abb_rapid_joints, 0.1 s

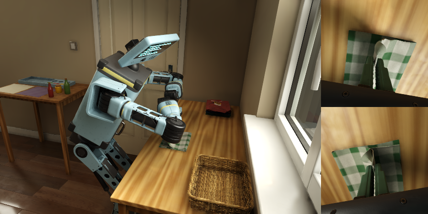R joints 103 18 -91 127 66 -98 25, 344 -31 838, 17 -2 -99, -98 13 -17, 5. L joints 108 37 -95 134 66 -87 -1, 369 117 838, 17 -2 -99, 97 -15 17, 6. Torso joints 387. Base. Camera 427 -1261 1508, -10 92 -37, 99 12 3
T_ROB_R: MoveAbsJ [102.9,17.8,-91.5,127.2,65.8,-98.3,25.4], vmax, fine, tool0;
T_ROB_R: g_MoveTo 4.5;
T_ROB_L: MoveAbsJ [108.0,37.3,-95.2,134.0,66.4,-87.4,-0.8], vmax, fine, tool0;
T_ROB_L: g_MoveTo 6.3;
Set_torso [386.9];
Set_base [0.0,0.0,0.0];

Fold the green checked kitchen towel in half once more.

T_ROB_R: MoveAbsJ [101.8,16.9,-93.4,128.2,62.8,-98.6,27.6], vmax, fine, tool0;
T_ROB_R: g_MoveTo 0.0;
T_ROB_L: MoveAbsJ [106.4,37.4,-96.7,135.5,63.0,-87.4,0.9], vmax, fine, tool0;
T_ROB_L: g_MoveTo 6.8;
